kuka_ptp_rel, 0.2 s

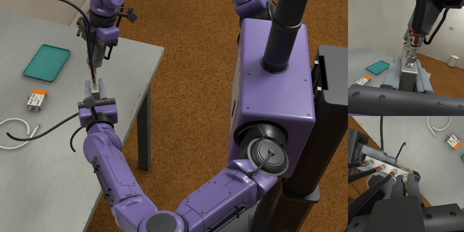R joints 146 21 50 95 -20 -73 21, 512 -45 1154, 19 20 -96, 76 -65 2, 10. L joints 104 54 63 117 64 -24 37, 505 3 1109, 31 -95 0, -95 -31 0, 24. Torso joints 764. Camera 231 833 2049, 4 -63 -78, -99 -11 4

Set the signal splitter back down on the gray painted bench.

R: PTP_REL {A1 -4.73, A2 2.58, A3 3.82, A4 -2.72, A5 0.88, A6 -4.38, A7 -12.79}
R: GRIP(25.5)
L: PTP_REL {A1 -0.10, A2 -0.28, A3 0.07, A4 -0.25, A5 0.08, A6 0.06, A7 -0.02}
L: GRIP(0.4)
